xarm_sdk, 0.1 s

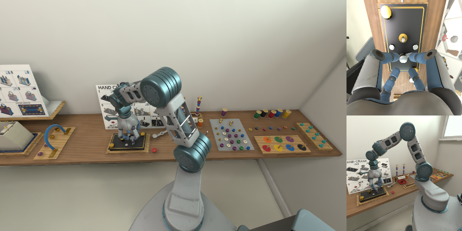R 524 -55 95, 0 0 -100, 5 -100 0, 42, tips 0 -31 158, 31 0 157, 0 30 158, -30 0 158. Base. Head -43 45. Camera -1 108 742, 52 -48 -71, -68 -73 0
arm.set_servo_cartesian([523.7, -55.0, 94.6, -179.9, -0.2, 2.8])
arm.set_gripper_position(221)
arm.move_thumb(0.0, -30.5, 157.6)
arm.move_index(30.6, 0.0, 157.0)
arm.move_middle(0.0, 30.2, 157.8)
arm.move_ring(-30.1, 0.0, 157.7)
base.move(0.0, 0.0, 0.0)
head.move(-43.1, 45.0)

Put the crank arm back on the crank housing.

arm.set_servo_cartesian([513.5, -79.9, 104.9, -180.0, 0.0, 20.8])
arm.set_gripper_position(222)
arm.move_thumb(0.0, -30.4, 157.6)
arm.move_index(30.4, 0.0, 157.0)
arm.move_middle(0.0, 30.1, 157.8)
arm.move_ring(-30.0, 0.0, 157.8)
